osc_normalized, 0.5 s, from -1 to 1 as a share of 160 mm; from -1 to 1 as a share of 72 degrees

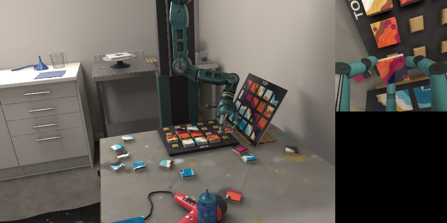R 227 173 80, 0 0 -100, -74 67 0, 58, tips 0 -38 152, 32 18 152, -31 18 152. Base. Camera 1451 -321 705, -92 15 -37, 18 98 -6

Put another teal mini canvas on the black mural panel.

[-0.018, 0.006, -0.171, -0.001, 0.000, -0.005, 0.42, 0.000, 0.000, 0.000, 0.000, 0.000, 0.000, 0.000, 0.000, 0.000, 0.000, 0.000, 0.000]
